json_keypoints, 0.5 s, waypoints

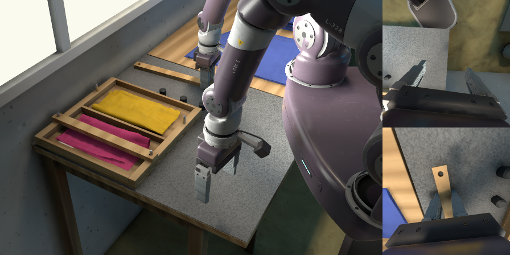R 239 -603 15, 0 -1 -100, 51 86 -1, 26. L 296 -29 143, 0 0 -100, 68 74 0, 94. Base. Camera 435 644 849, -9 -77 -63, -99 10 2
{"right": {"points": [239.1, -601.4, 134.5, 226.9, -622.7, 14.7, 250.5, -582.6, 14.3]}, "left": {"points": [295.7, -28.5, 263.3, 334.8, 13.0, 143.2, 257.7, -71.0, 143.3]}, "base": [0.0, 0.0, 0.000]}

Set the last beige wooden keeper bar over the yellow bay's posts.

{"right": {"points": [244.1, -593.4, 193.5, 239.5, -602.7, 73.5, 250.0, -584.8, 73.5]}, "left": {"points": [295.3, -26.7, 263.1, 335.3, 13.3, 142.9, 258.1, -70.6, 143.3]}, "base": [0.1, 0.1, 0.000]}
